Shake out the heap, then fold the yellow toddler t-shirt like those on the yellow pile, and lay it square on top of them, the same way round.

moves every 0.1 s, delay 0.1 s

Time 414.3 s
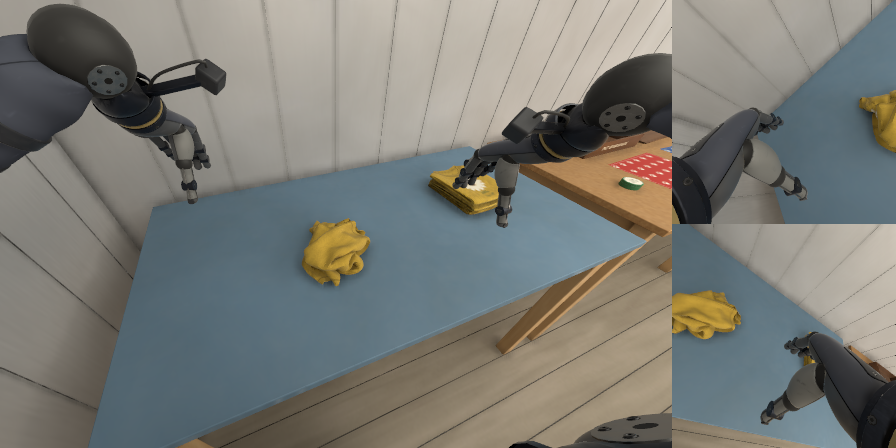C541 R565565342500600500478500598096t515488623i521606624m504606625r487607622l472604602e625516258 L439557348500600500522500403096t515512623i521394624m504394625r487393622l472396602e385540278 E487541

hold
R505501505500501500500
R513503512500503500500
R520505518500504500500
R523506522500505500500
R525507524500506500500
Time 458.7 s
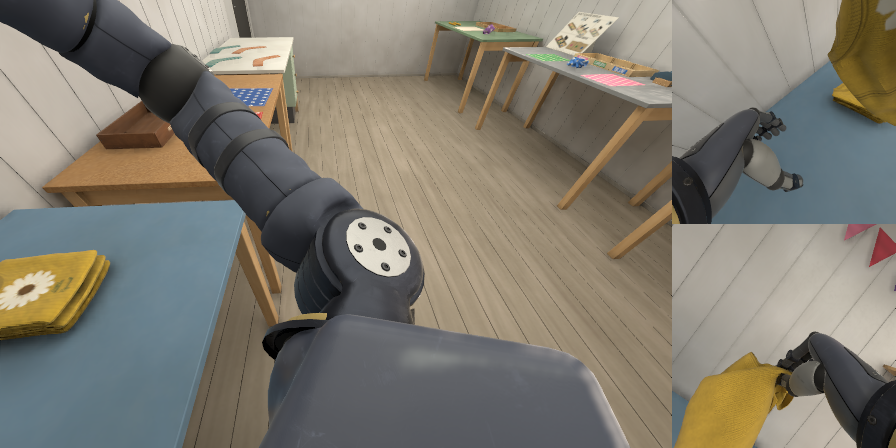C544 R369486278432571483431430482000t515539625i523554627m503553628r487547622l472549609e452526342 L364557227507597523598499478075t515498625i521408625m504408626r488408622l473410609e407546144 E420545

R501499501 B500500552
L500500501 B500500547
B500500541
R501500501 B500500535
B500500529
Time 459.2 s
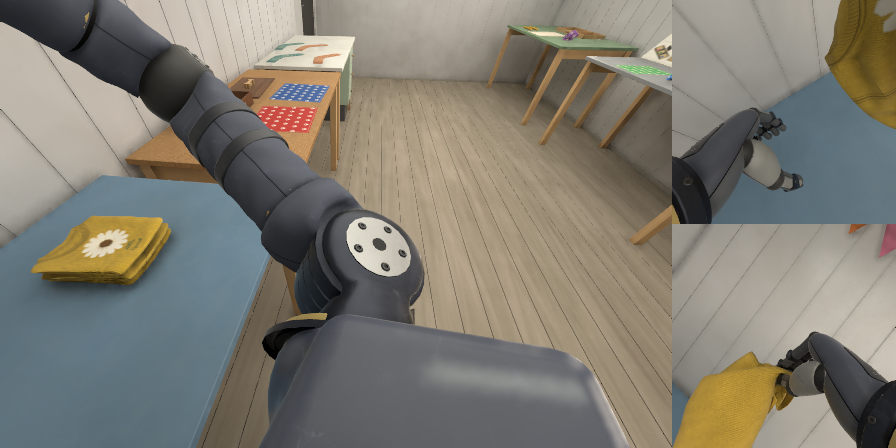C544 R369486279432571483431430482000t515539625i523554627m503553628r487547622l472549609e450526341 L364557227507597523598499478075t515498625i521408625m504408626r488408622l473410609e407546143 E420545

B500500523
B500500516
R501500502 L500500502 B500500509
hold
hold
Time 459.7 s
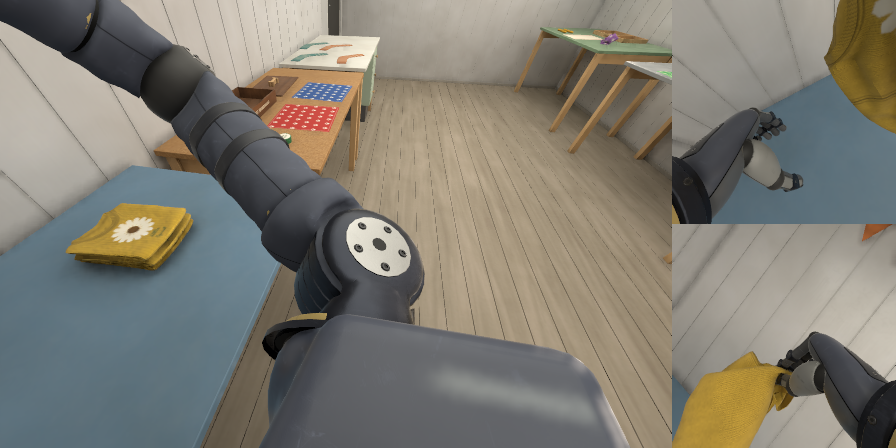C544 R369486279432571483431429482000t515539625i523554627m503553628r487547622l472549609e449526341 L364557228507597523598499478075t515498625i521408625m504408626r488408622l473410609e408546142 E420545

hold
hold
hold
E502500
E517496
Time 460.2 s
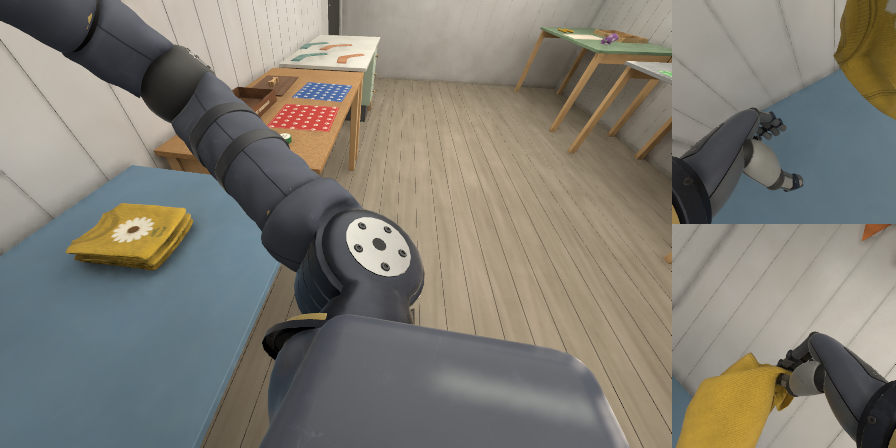C544 R369486279432571483431429482000t515539625i523554627m503553628r487547622l472549609e449526341 L364557228507597523598499478075t515498625i521408625m504408626r488408622l473410609e408546142 E420545

E543489
E576480
E607471
E632465
E648461
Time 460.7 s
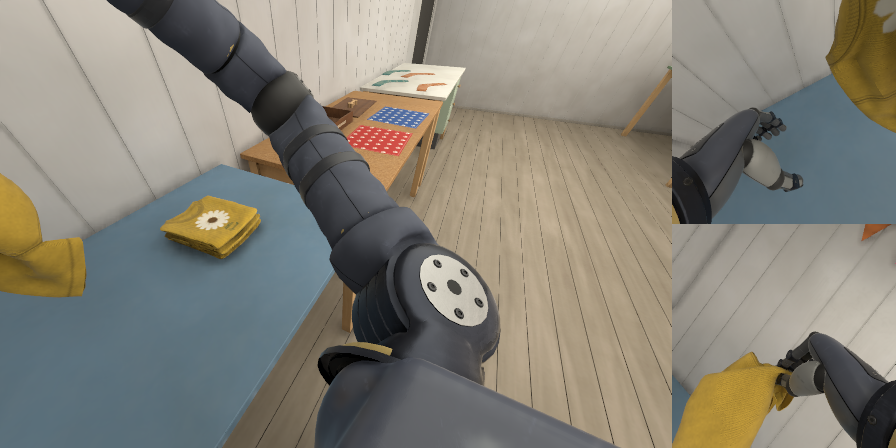C539 R393488319430571507429429506000t515539625i523554627m503553628r487547622l472549609e489528350 L371559272514597520585499447075t515498625i521408625m504408626r488408622l473410609e384547176 E440540

E653459
E647461
E630465
E605472
E571481
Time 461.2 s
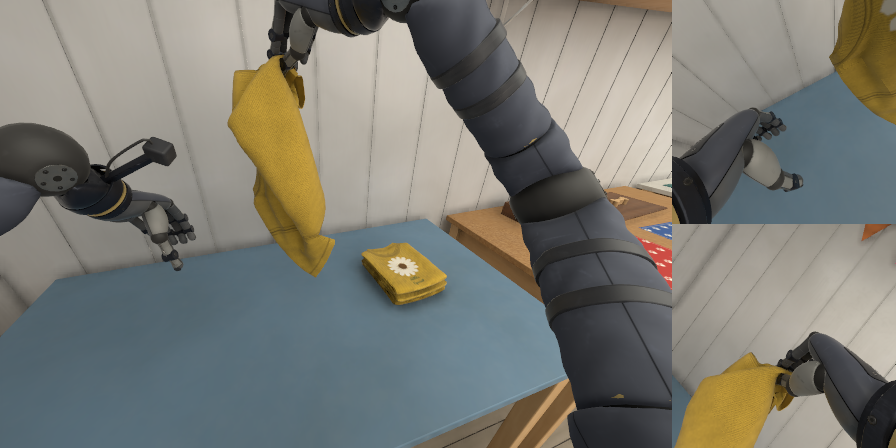C527 R487493365455571554454429554000t515539625i523554627m503553628r487547622l472549609e577532320 L438563348524597504523499403075t515498625i521408625m504408626r488408622l473410609e381552270 E484528

hold
hold
hold
hold
hold
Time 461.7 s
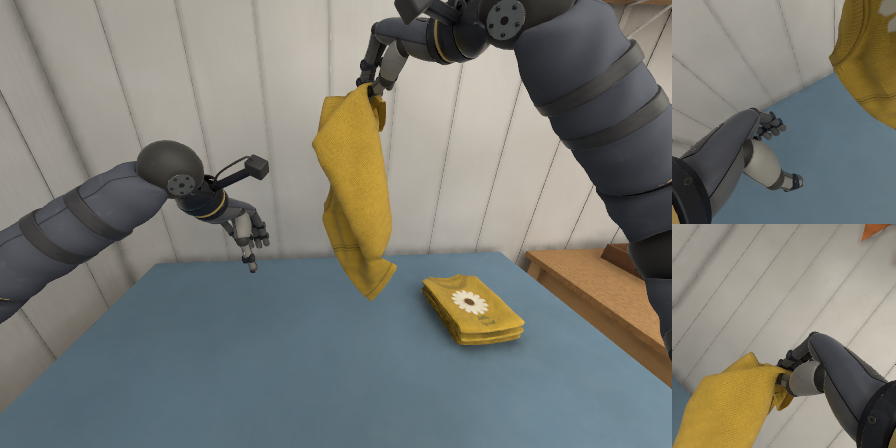C525 R513494365466571562465429561000t515539625i523554627m503553628r487547622l472549609e593534304 L462565356524597500504499400075t515498625i521408625m504408626r488408622l473410609e391553291 E495525

hold
hold
hold
hold
hold
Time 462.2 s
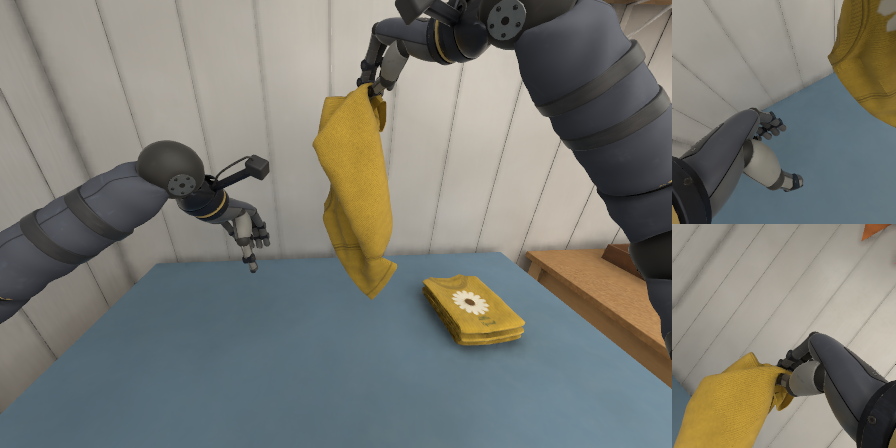C525 R513494365466571562465429561000t515539625i523554627m503553628r487547622l472549609e593534304 L462565356524597500504499400075t515498625i521408625m504408626r488408622l473410609e391553291 E495525

hold
hold
hold
hold
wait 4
L499500502500500496500
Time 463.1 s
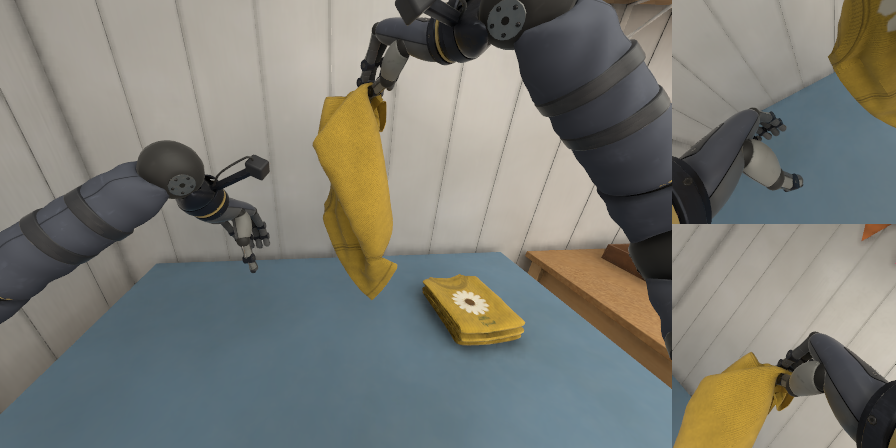C525 R513494365466571562465429561000t515539625i523554627m503553628r487547622l472549609e593534304 L462565356524597500504499400075t515498625i521408625m504408626r488408622l473410609e391553291 E495525

L499501503500501491500
L498501504501501488500
L498501505501501487500
L499502505501501486500
L500502506501501485500
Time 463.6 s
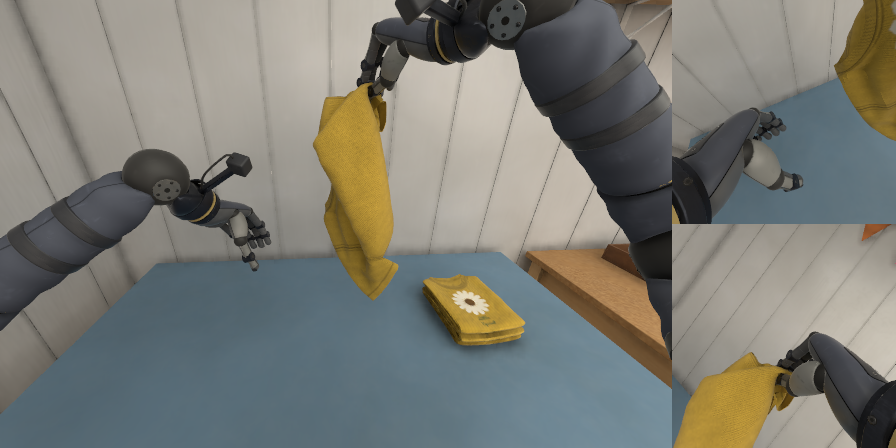C525 R513494365466571562465429561000t515539625i523554627m503553628r487547622l472549609e593534304 L462565358539592500503499400075t515498625i521408625m504408626r488408622l473410609e388558289 E495525

L501502506500501484500
L501503506500501484500
L501503506501501483500
L502503507501502482500
L503503507501502482500
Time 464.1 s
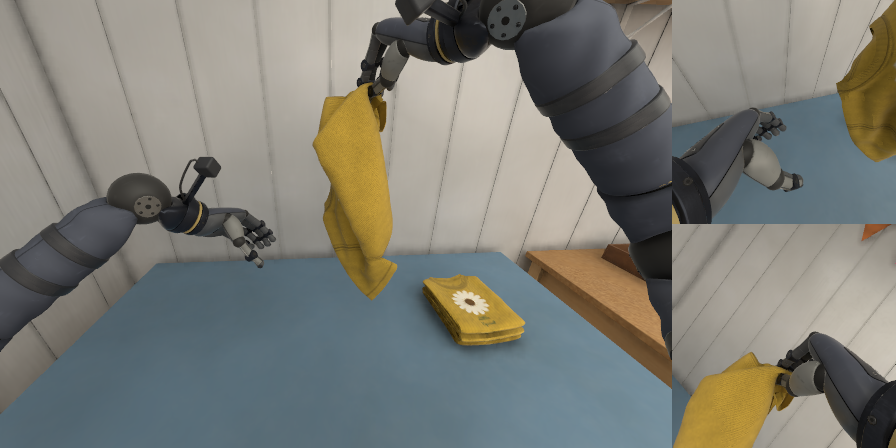C525 R513494365466571562465429562000t515539625i523554627m503553628r487547622l472549609e593534304 L463566362565576499500499400075t515498625i521408625m504408626r488408622l473410609e384568285 E495525

L504503507501501482500
L506503506500501482500
L507503506499502482500e502517497
L510503507499502482500
L512503507500502483500
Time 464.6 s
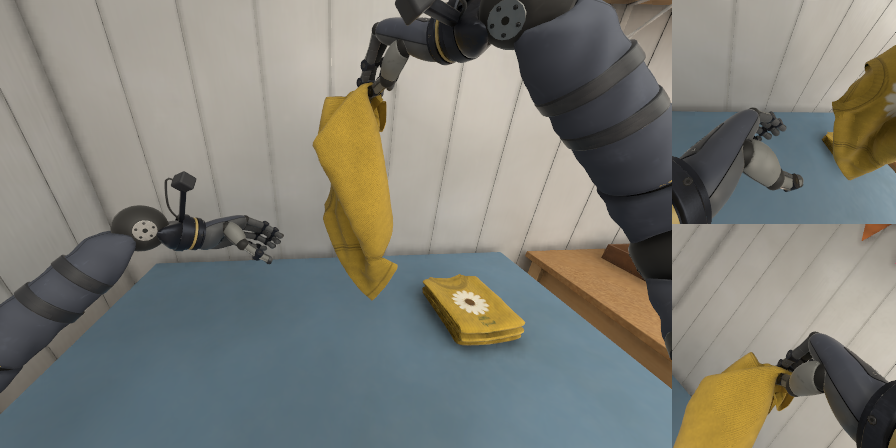C525 R513494365466571562465429562000t515539625i523554627m503553628r487547622l472549609e593534304 L467566365586551497497499400075t515498625i521408625m504408626r488408622l473410609e384579282 E495525

L514503506500502484500
L515503506499502484500
L515503506499502485500
L515502505499501487500
L514502505499501489500
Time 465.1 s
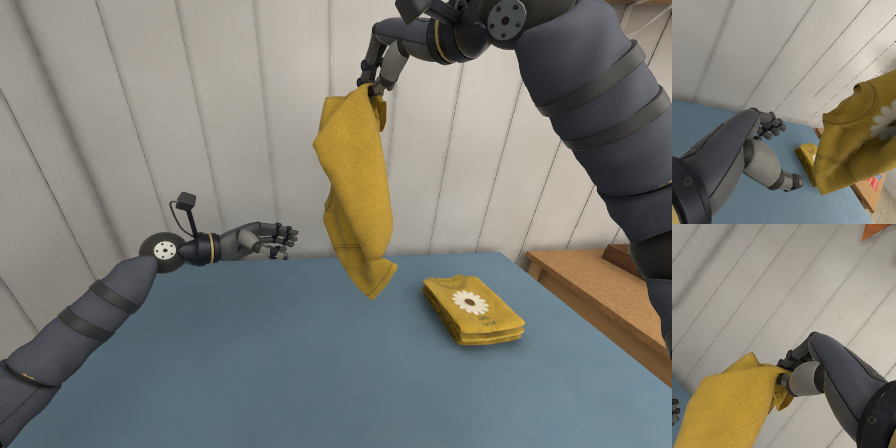C525 R513494365466571562465429562000t515539625i523554627m503553628r487547622l472549609e593534304 L475567369597523492492500400075t515498625i521408625m504408626r488408622l473410609e391590284 E495525

L513502504500501490500
L508501502500501494500
L502500500500500498500
L500499499
hold
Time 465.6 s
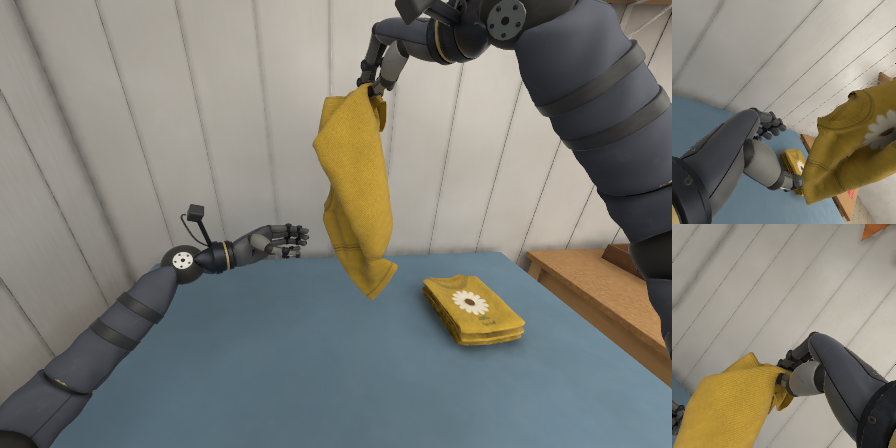C525 R513494365466571562465429562000t515539625i523554627m503552628r487547622l472549609e593534304 L480567370599509491491500400075t515498625i521408625m504408626r488408622l473410609e396596285 E495525

hold
L500500500
hold
hold
hold
hold
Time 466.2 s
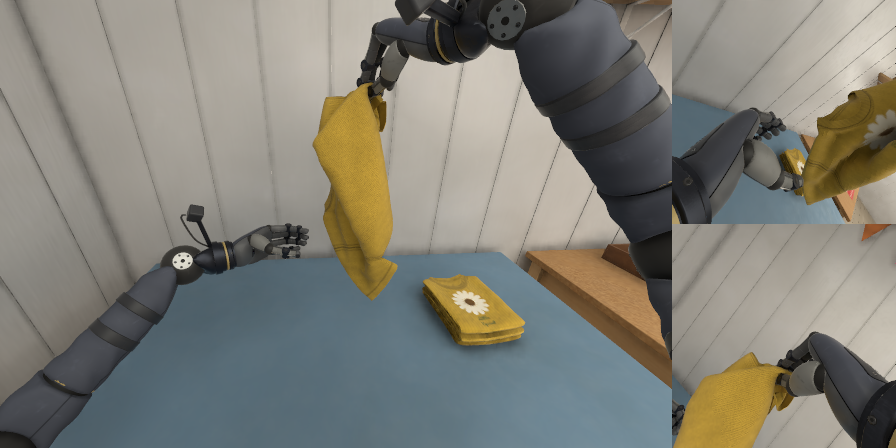C525 R513494365466571562465429561000t515539625i523554627m503552628r487547622l472549609e593534304 L480567370599509491491500400075t515498625i521408625m504408626r488408622l473410609e396596285 E495525

hold
hold
hold
hold
R501498500500497500500 L501499499500501499500
R501496501500495500500 L501498499
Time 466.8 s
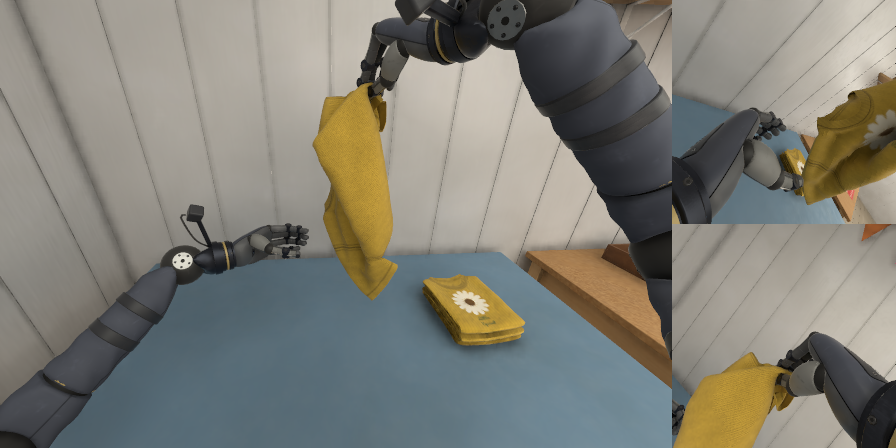C525 R513494365466571562465429561000t515539625i523554627m503552628r487547622l472549609e593534304 L480567370599509491491500400075t515498625i521408625m504408626r488408622l473410609e396596285 E495525

R502496502500494500500 L502497499499502498500
R501495501500493500500 L502496499499502497500
R501495502500492500500 L502497499500502497500
R501494502500491500500 L501497499500502498500
R502494502500491501500 L501497499499502498500
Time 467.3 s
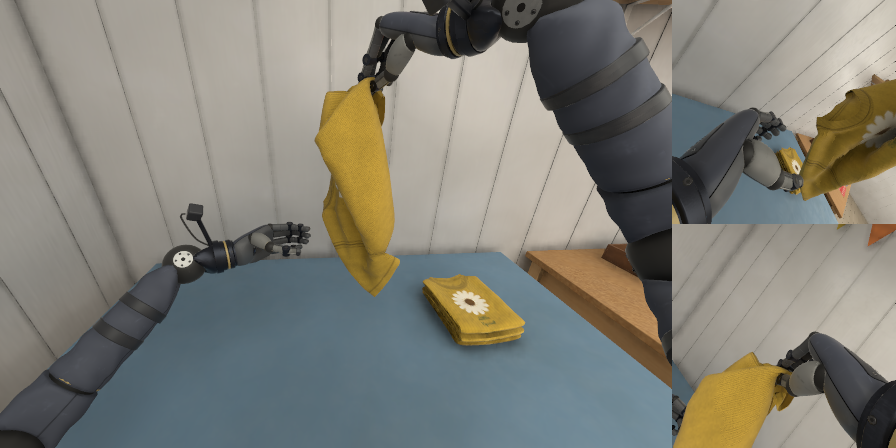C525 R513492366459571557458430557000t516539625i523554627m503552628r487547622l472549609e593535304 L481565370599505488488500401075t515498625i521408625m504408626r488408622l473410609e398597286 E495525

R502494502500491501500 L502496499499502497500
R502493502500490500500 L502495498500503497500
R501493502500490500500 L502495498500503497500
R501493503500490500500 L502496499499502497500
R502494503500489500500 L502496499499502497500
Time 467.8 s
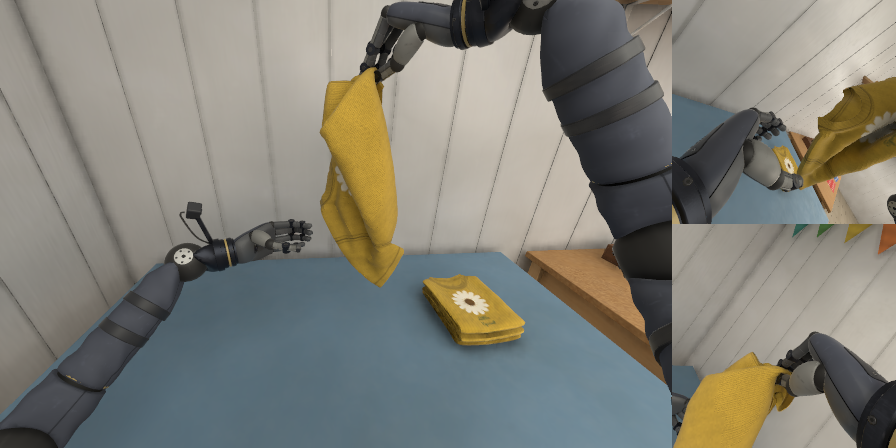C525 R514488367449571549449429549000t516539625i523554627m503552628r487547622l472549609e591535306 L482563369599500483483500401075t515498625i521408625m504408626r488408622l473410609e400598287 E495525

R502493502500489500500 L502496498500503497500
R502493502500490500500 L502496498500503497500
R501493502501491500500 L502496499500502497500
R501494503500491500500 L502495498499502497500
R501494503500491500500 L502496498499503497500
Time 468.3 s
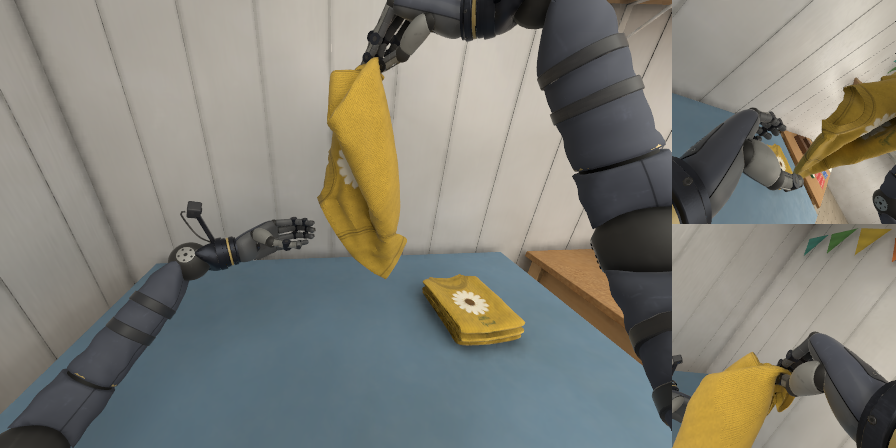C525 R514485368441571538440429538000t516539625i523554627m503552627r487547622l472549609e585534308 L483561368598494479479500402075t515498625i521408625m504408626r488408622l473410609e402599288 E495525

R501494502500491501500 L502496499
R501495502500492500500 L502497499500502498500
R501495502500493500500 L502496499500502498500
R501495502500494500500 L501497499500502498500
R501496501500494500500 L501497499500501498500
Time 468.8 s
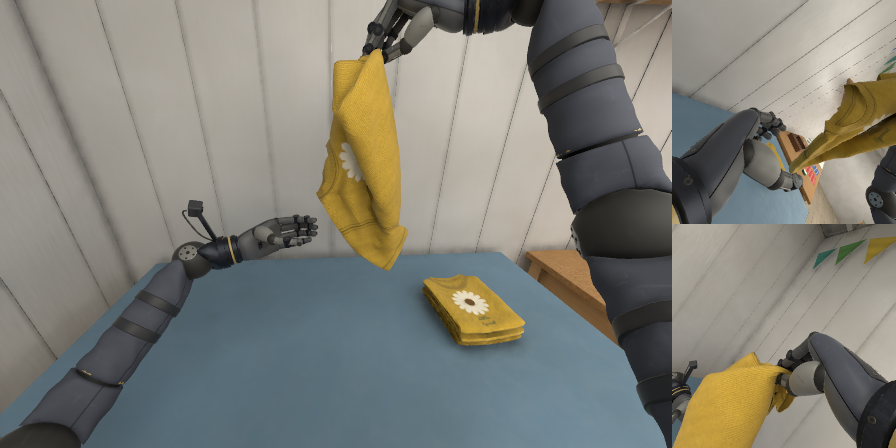C525 R515482369435571528435429528000t516539625i523554627m503552627r487547622l472549609e579530309 L484559367596490475475500403075t515498625i521408625m504408626r488408622l473410609e404600289 E495525

hold
hold
hold
hold
hold
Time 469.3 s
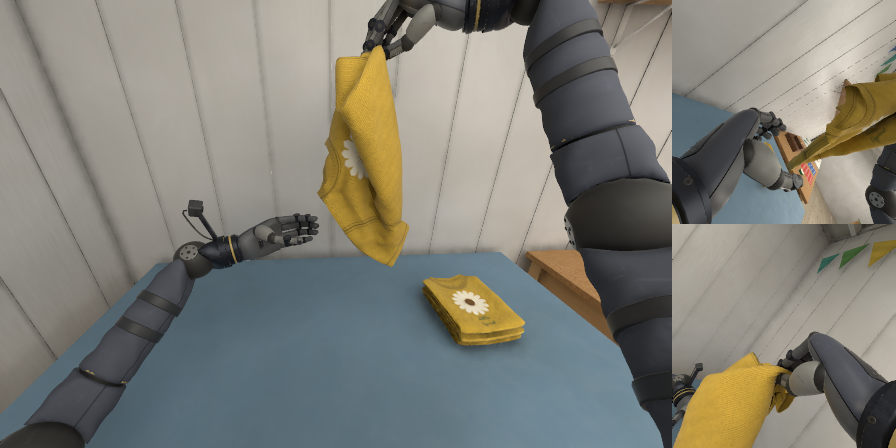C525 R515481369434571525434429524000t516539625i523554627m503552627r487547622l472549609e576527308 L484558367596488474474500403075t515498625i521408625m504408626r488408622l473410609e405600289 E495525

hold
hold
hold
hold
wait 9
L507499498t500497500i500506500m500505500r500505500l500504500
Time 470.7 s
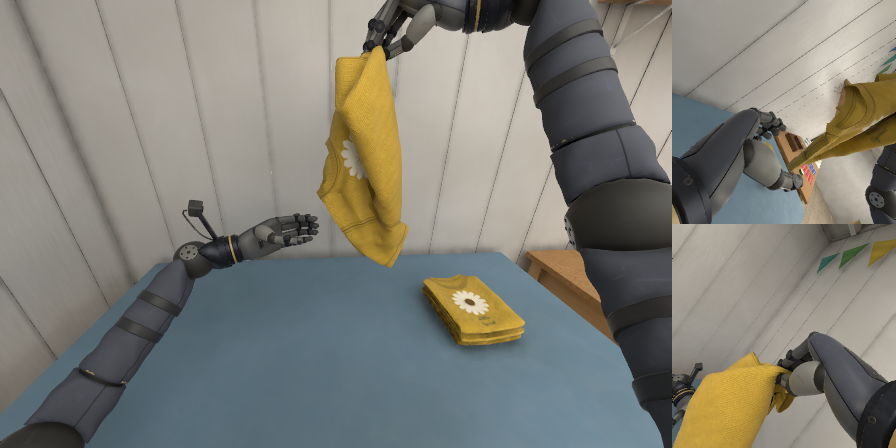C525 R515481369434571525434429525000t516539625i523554627m503552627r487547622l472549609e576527308 L484558367596488474474500403075t515498625i521408625m504408626r488408622l473410609e405600289 E495525

L514498497
L519498496t500497500i500506500m500505500r500505500l499502500
L520498496t500497500m500504500r500504500l499498499
L522497495t500497500
L524497495t500497500l499495498e505496505
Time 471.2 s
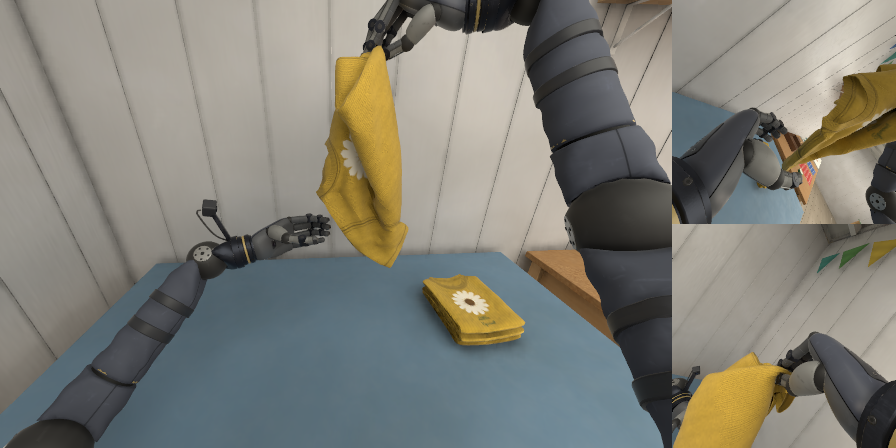C525 R515481369434571525434429525000t516539625i523554627m503552627r487547622l472549609e576527308 L492557365596488474474500403065t515494625i521415625m504414626r488414622l473417611e407600290 E495525

L524498495t500501500i500501500l499493498
L524498495t501493500i500505500m500503500
L523497495t500498500i500501500m500500499l499498499
L521497496t500493499i500503500m500502499
L518499497t500501500i500498500m500499500
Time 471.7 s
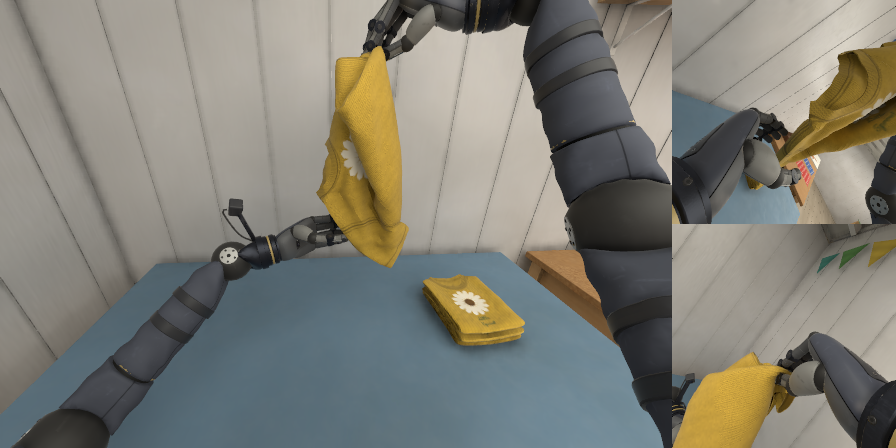C525 R515481369434571525434429525000t516539625i523554627m503552627r487547622l472549609e576527308 L505556363596488474474500403057t515489625i521418625m504417625r488415622l473414610e411599293 E495525

L515499497i500498500l500499499
L509499498t500503500l499496499
Ll499496499
hold
hold
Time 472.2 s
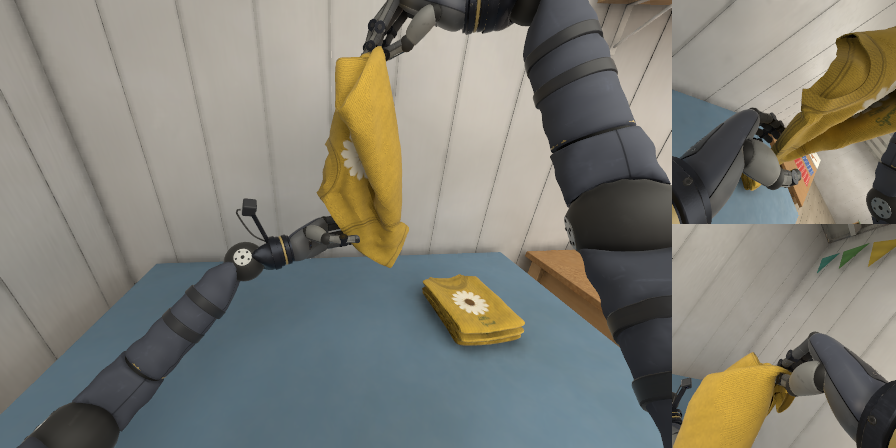C525 R515481369434571525434429525000t516539625i523554627m503552627r487547622l472549609e576527309 L510555362596488474474500403059t515490624i521416625m504416625r488415622l473415610e414598294 E495525

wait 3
L499499499
hold
hold
L500500500
hold
hold
Lt500495500i500505500m500505500r500505500l500500499
Ll500500499
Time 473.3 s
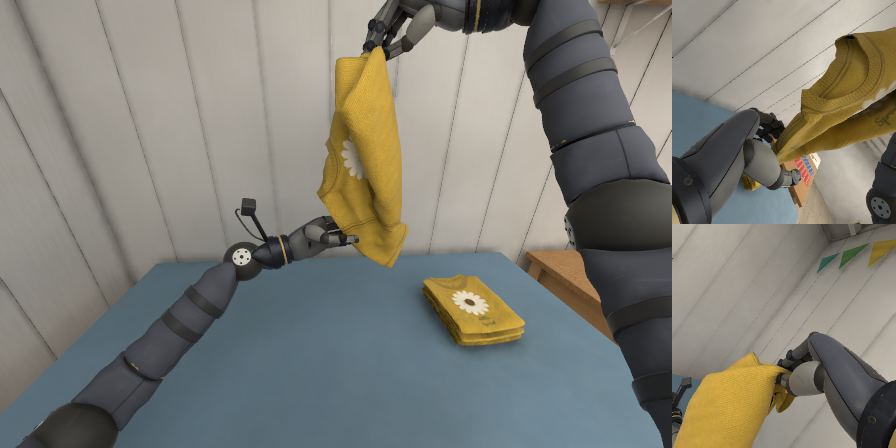C525 R515481369434571525434429525000t516539625i523554627m503552627r487547622l472549609e576527308 L510555362596488474474500403059t515490624i521416625m504416625r488415622l473415610e413598294 E495525

Lt500495500i500505500m500505500r500505500l500499499
Lt500496500i500505500m500505500r500505500l499497498
Lt500496500i500505500m500505500r500505500l499496498
Lt500496500i500505500m500505500r500505500l499496498
Lt500496500i500505500m500505500r500505500l499492498
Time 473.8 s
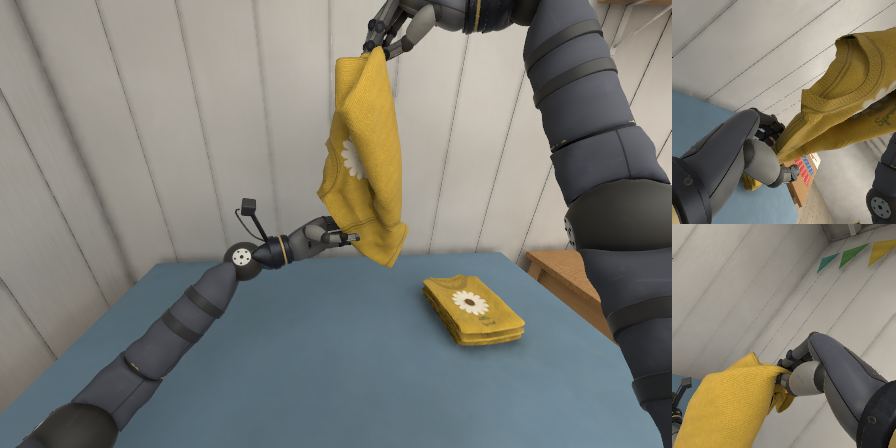C525 R515481369434571525434429525000t516539625i523554627m503552627r487547622l472549609e576527308 L510555362596488474474500403044t515483624i521425625m504425625r488424622l474418611e414598294 E495525

Lt500496500i500505500m500505500r500505500
Lt500496500i500505500m500505500r500505500
Lt500496500i500505500m500505500r500505500
Lt500496500i500505500m500505500r500505500
Lt500496500i500505500m500505500r500505500
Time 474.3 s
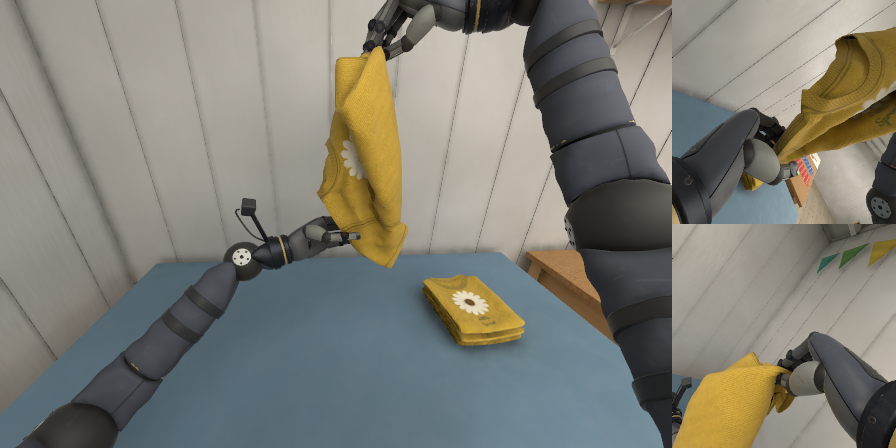C525 R515481369434571525434429525000t516539625i523554627m503552627r487547622l472549609e576527309 L510555362596488474474500403031t515478624i521432625m504432625r488431622l472410609e414598294 E495525

Lt500496500i500505500m500505500r500505500
Lt500496500i500505500m500505500r500505500
Lt500496500i500505500m500505500r500505500
Lt500496500i500505500m500505500r500505500
Lt499496500i500505500m500505500r500505500
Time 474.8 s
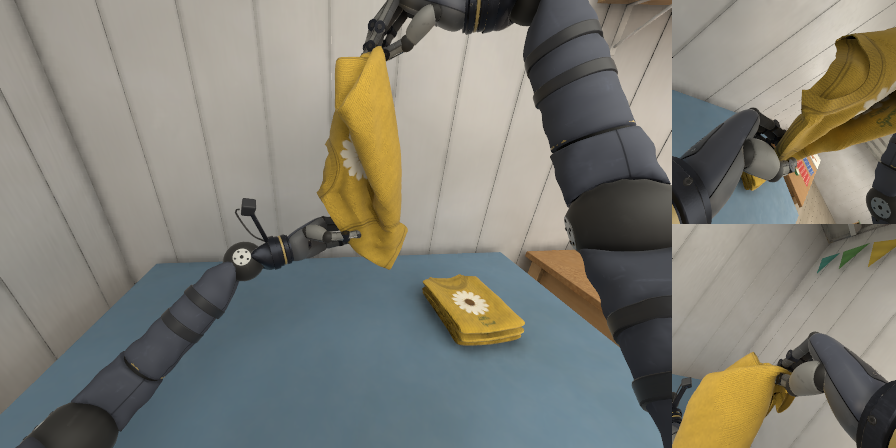C525 R515481369434571525434429525000t516539625i523554627m503552627r487547622l472549609e576527309 L510555362596488474474500403017t516472624i521440625m504440625r488439622l472410609e414598294 E495525

Lt499496500i500505500m500505500r500505500
Lt500496500i500505500m500505500r500505500
Lt500495500i500505500m500505500r500506500
Lt500495500i500506500m500506500r500506500
Lt500495500i500506499m500506500r500506500
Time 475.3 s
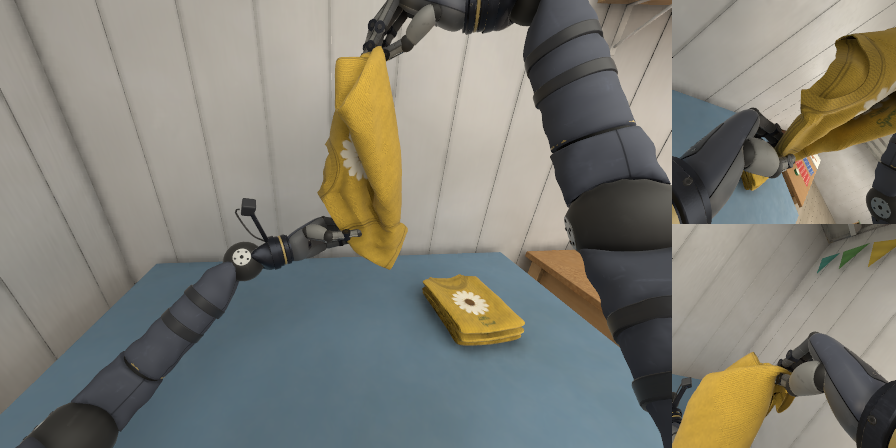C525 R515481369434571525434429525000t516539625i523554627m503552627r487547622l472549609e576527309 L510555362596488474474500403003t515466625i521447626m504448626r488447622l472410609e414598294 E495525

Lt500495500i500506499m500505500r500505500
Lt500494500
Lt500493499m500502499
Lt501485495i499508497m500505497
Lt503470487i497516493m501509495l500501500
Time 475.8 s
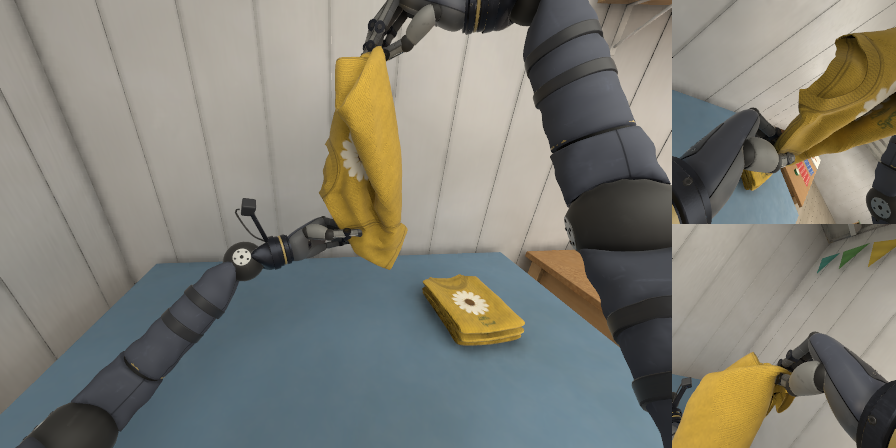C525 R515481369434571525434429525000t516539625i523554627m503552627r487547622l472549609e576527309 L510555362596488474474500403000t515464626i522451625m504452626r488453622l472410609e414598294 E495525

Lt506457476i496523488m501513493l500502501
Lt507456474i495524487m501513492
Ll500502501
Lt507458475
Ll501500500
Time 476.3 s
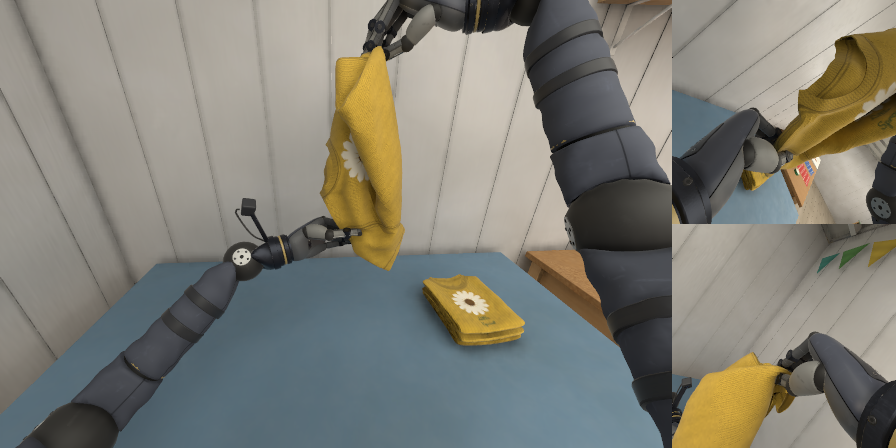C525 R515481369434571525434429525000t516539625i523554627m503552627r487547622l472549609e576527309 L510555362596488474474500403000t514460624i522452625m504452626r488453622l472412610e414598294 E495525

hold
Ll500499500
hold
Lt508460476
hold
hold
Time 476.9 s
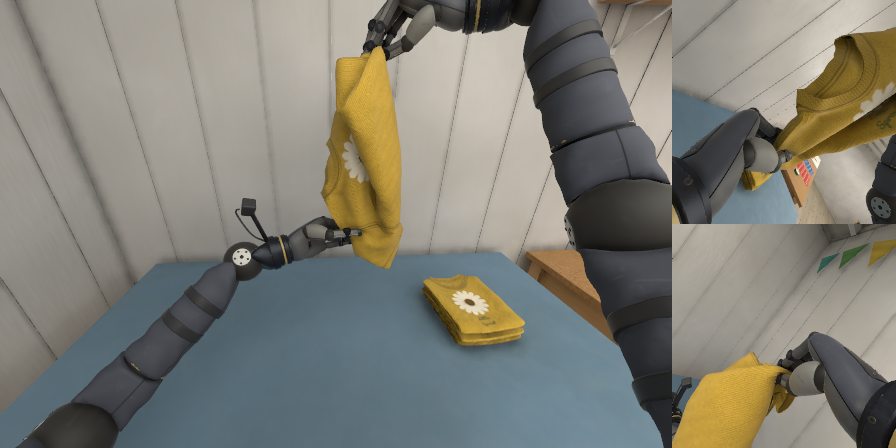C525 R515481369434571525434429525000t516539625i523554627m503552627r487547622l472549609e576527308 L510555362596488474474500403000t513459624i522452625m504450627r488453622l472412610e414598294 E495525

hold
hold
hold
Lm501516491
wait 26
R501501500 L494498499501500502500
R503502500500501499500 L488495499502499505500
R504503499499502499500 L485493499503499506500
R504503499 L484493498503499506500
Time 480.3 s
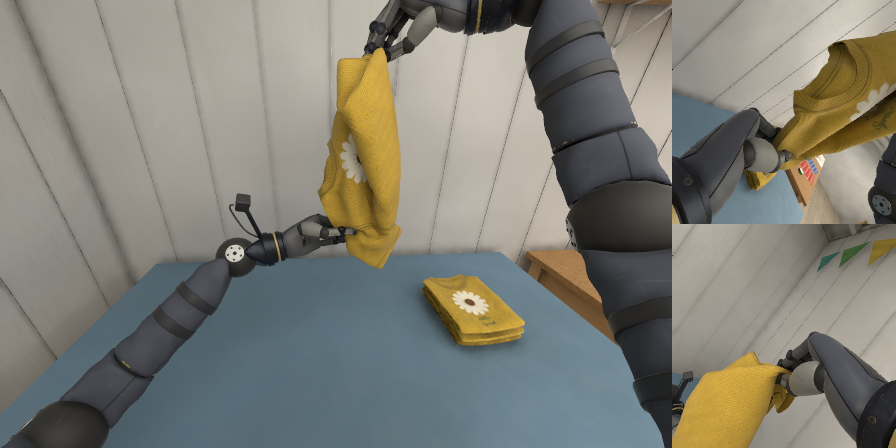C525 R516482369435571526434430526000t516539625i523554627m503552627r487547622l472549609e577528308 L507554362596493475475501403000t512458624i522452625m504449627r488453622l472412610e411597294 E495525

R504503499500501499500 L484493498503498507500
R505503499500502499500 L483493499504498508500
R505504499499502499500 L482492498504499508500
R505505499499502499500 L482490498504498508500
R505506500499502499500 L482490498504498508500e483482497
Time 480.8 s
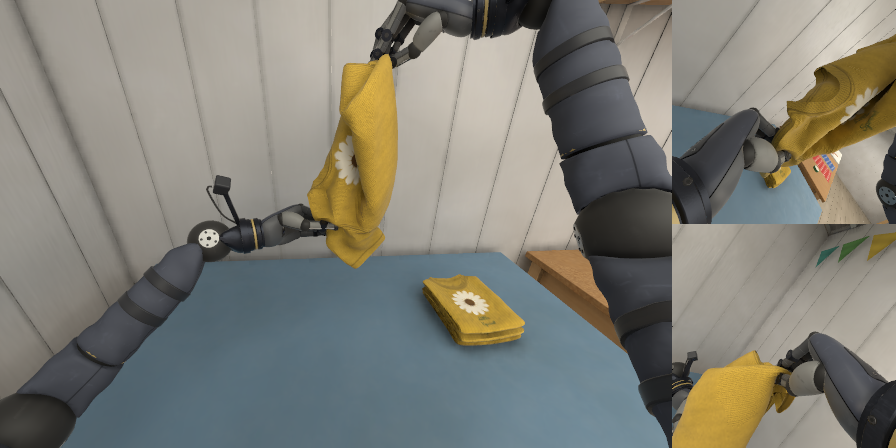C525 R518484369436572527433431529000t516539625i523554627m503552627r487547622l472549609e580530308 L498551361597508478477504403000t512458624i522452625m504449627r488453622l472412610e403590293 E495525

R505506500500503498500 L482490498505498509500
R504506499500503498500 L482489498505498509500
R504506498499502499500e510504498 L482487498505498509500
R505507499499502499500 L483486499505498510500
R505507499499503499500 L484486499505498510500
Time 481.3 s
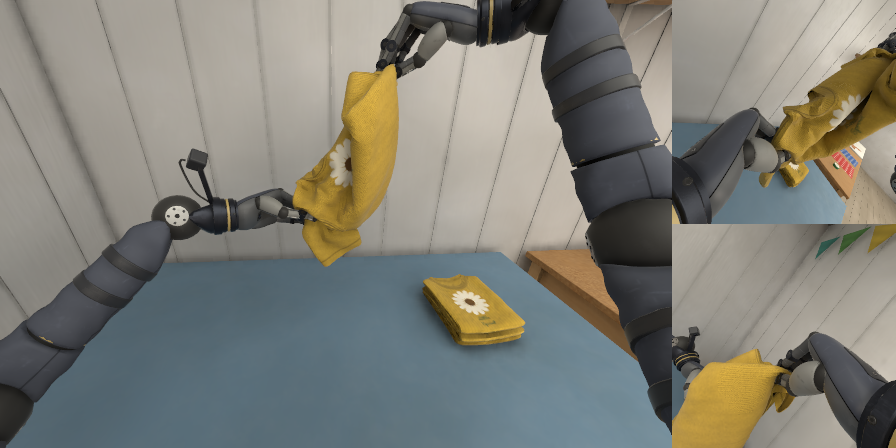C525 R521488369440574529433433533000t516539625i523554627m503552627r487547622l472549609e584532308 L488545360595526483480510402000t512457623i522452625m504449627r488453622l472412610e395580291 E495525

R504508499499503499500 L484486499505498510500
R503508499500502498500 L485485498505498511500
R503508499500503498500 L487484498505497511500
R503508499499503498500 L489483498506497511500
R503509499499502499500 L491483498506496511500
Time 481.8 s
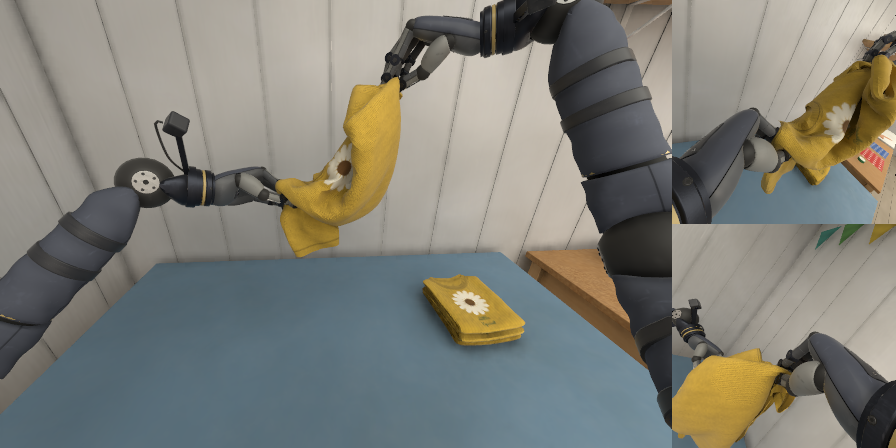C525 R523492369444576532433435537000t516539625i523554627m503552627r487547622l472549609e588536307 L480538360589545491482516403000t512457623i522452625m504448628r488453622l472412610e391570291 E495525

R502510499499502498500 L492482499507495512500
R502510499498503498500 L492481499508494512500
R502510498498502498500 L492481498508493512500
R501511498499502498500 L493480498508493512500
R501512499499502498500 L494479498508493512500
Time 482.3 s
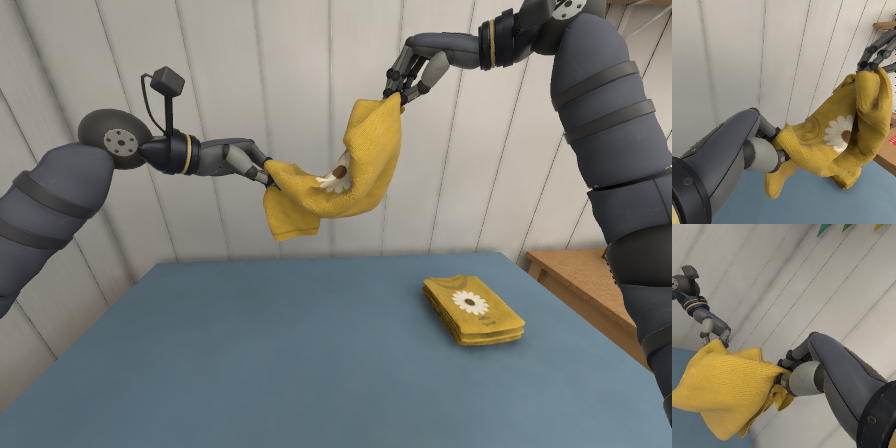C525 R524498368447579532433439542000t516539625i523554627m503552627r487547622l472549609e592539307 L474529360577563508488526404000t512457623i522452625m504448628r488453622l472412610e390558290 E495525

R502512499498502498500 L494479498508493512500
R502512499498502498500 L494478498508493512500
R501512499499502498500 L495478498508493511500
R501512498499502498500 L495478499508493511500e503477497
R501512498499502498500 L496478499507494511500e505475497
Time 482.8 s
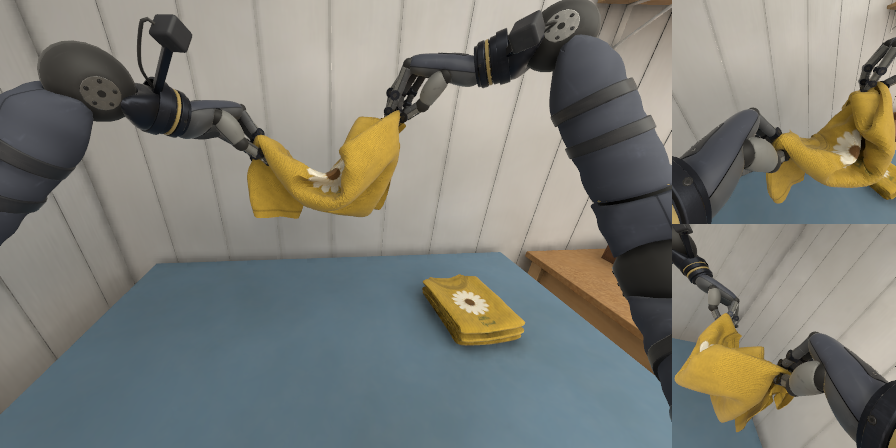C525 R525505368452581532433442546000t516539625i523554627m503552627r487547622l472549609e595543306 L471518360560576527494538408000t512457623i522452625m504448628r488453622l472412610e391546290 E495525

R501512499499502498500 L496478499507494511500
R501512499499502498500 L497478499507493511500
R500512499498502498500 L497478499507494511500
R500512499498502498500e507503496 L498478499507494510500t509463477
R501512499499502498500 L498478499507494510500
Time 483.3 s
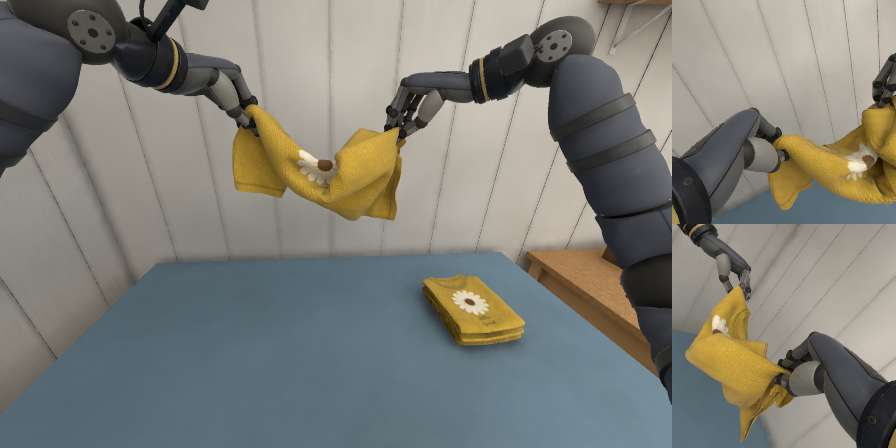C525 R526512367456584532433446550000t516539625i523554627m503552627r487547622l472549609e598546305 L468506361539581543495549413000t512456623i522452625m504447628r488453622l472412610e394534288 E495525

R501511499499502499500 L499479499506495509500
R500512499499502499500 L499480499506495509500
R500511499499501499500 L499481500506495509500
R500510499499501498500 L500481500506495508500
R500510498499501498500 L501482500505495507500
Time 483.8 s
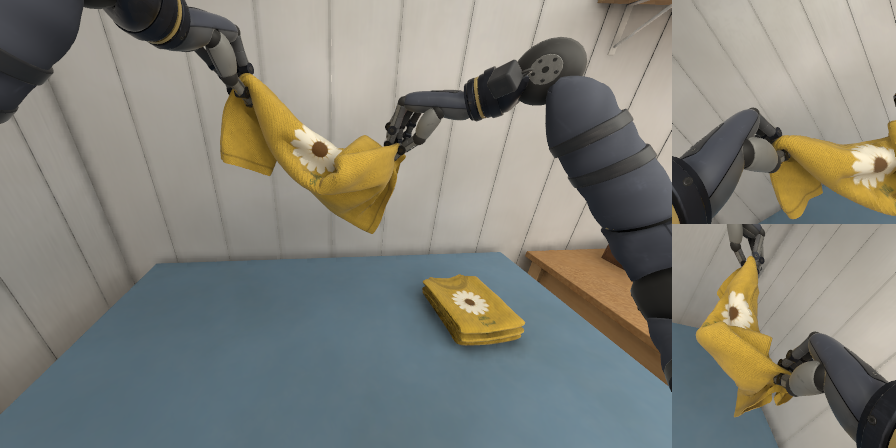C525 R526518367459585532433448553000t516539625i523554627m503552627r487547622l472549609e601548303 L466495361520580556494558419000t512456623i522452625m504447628r488453622l472412610e399524287 E495525

R500510498499502499500 L500483499505496507500
R500509499499502499500 L500484500505496507500
R500508499 L501485500504496506500
R500505500 L501491500503498504500
hold
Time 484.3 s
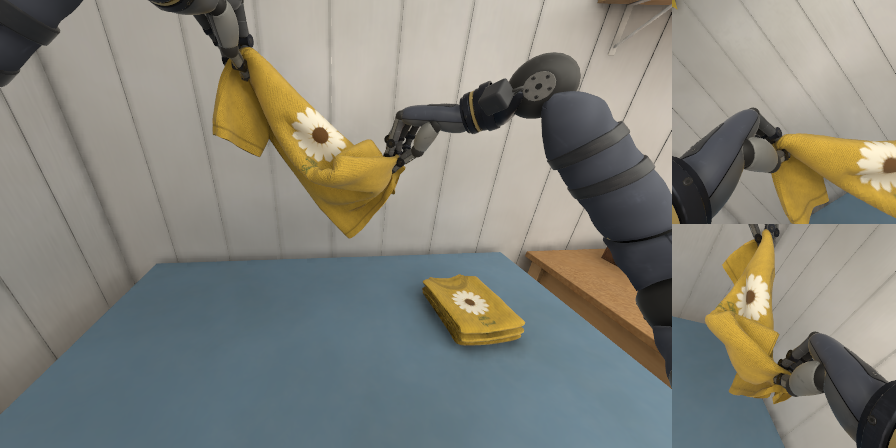C525 R526523366461587532434450555000t516539625i523554627m503552627r487547622l472549609e603551302 L466486361507577563493564423000t512456623i522452625m504447628r488453622l472412610e405518287 E495525

L499500500
hold
hold
hold
hold
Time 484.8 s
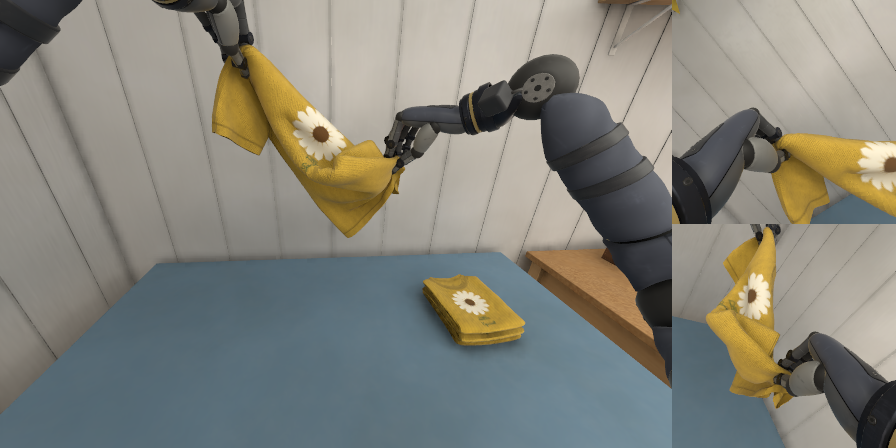C525 R526523366461587532433450555000t516539625i523554627m503552627r487547622l472549609e603551302 L466486361506577564493564424000t512456623i522452625m504447628r488453622l472412610e405517287 E495525

hold
Ri495471485m502485491
Rt503530485i497482492m501493495r499507501l499506501
Rt500503497i498503499m501510498r499516501l498518501
Rt499482500i499517500m501520499r499527502l500525500
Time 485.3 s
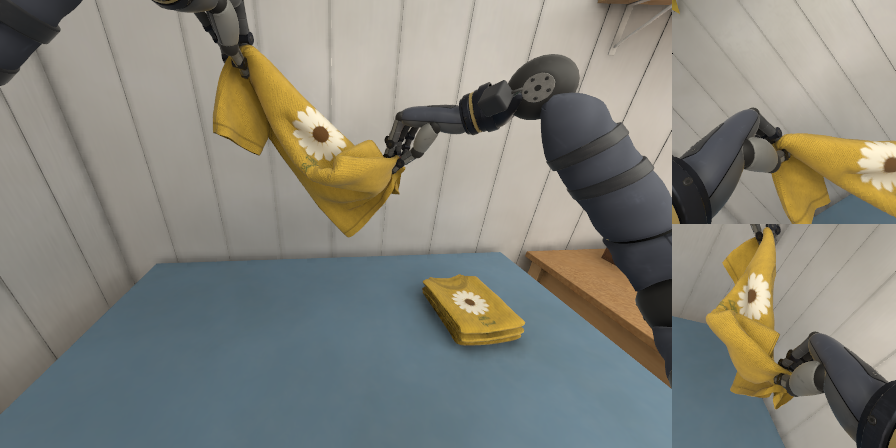C525 R526523366461587532433450555000t516540625i522555627m503553627r487550622l472552610e603551302 L466486361506577564493564424000t512456623i522452625m504447628r488453622l472412610e405517287 E495525

Rt499477500i500520498m501517499r500519500l501518499
Rt500476500i500519497m501517499r502508498
Rt500490500i500508499m500507500r501504498l501505499
Rt500499500i500501500m500503500
hold
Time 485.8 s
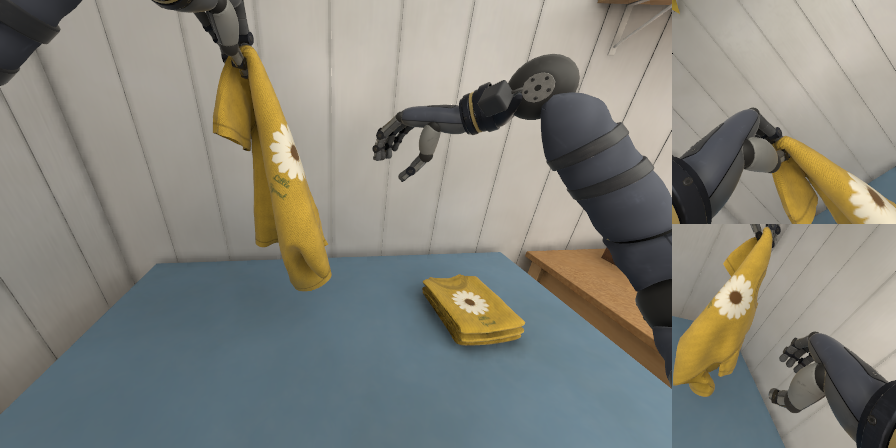C525 R526523366461587532433450555044t515516624i521576625m504576625r488572621l472575609e603551302 L466486361506577564493564424000t511456623i522452625m504447628r488453622l472412610e405517287 E495525

Rm500499500
hold
hold
hold
R502501500496501502500t500495500i500505500m500505500r500506500l500506500
